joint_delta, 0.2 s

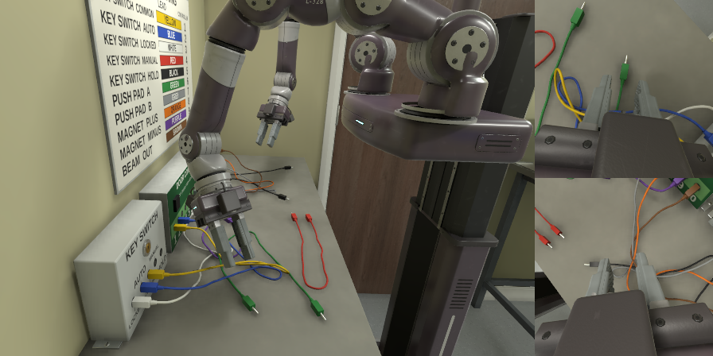R joints 36 33 29 117 -99 -36 4, 351 -243 170, 28 51 -81, 86 -50 -2, 31. L joints -4 65 13 86 145 -49 -19, 398 260 84, -36 46 -81, 80 59 -2, 31. Torso joints 883. Base. Camera 364 727 419, -2 -93 -36, -100 1 4

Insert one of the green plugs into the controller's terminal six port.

R499500500500500500501500 L517525516491459529529500 B500500500
